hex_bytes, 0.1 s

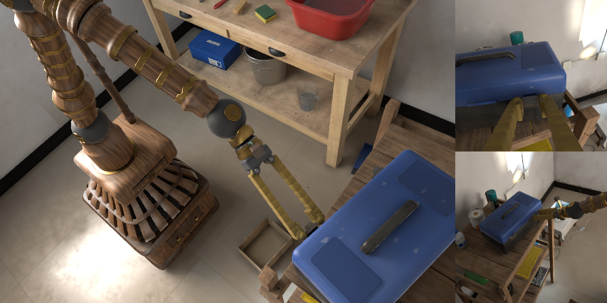R 45 824 315, 51 57 -64, -78 0 -62, 35. Camera 955, -15 82 55, 98 18 0

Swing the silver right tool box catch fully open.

7D38007EA800800800FE9
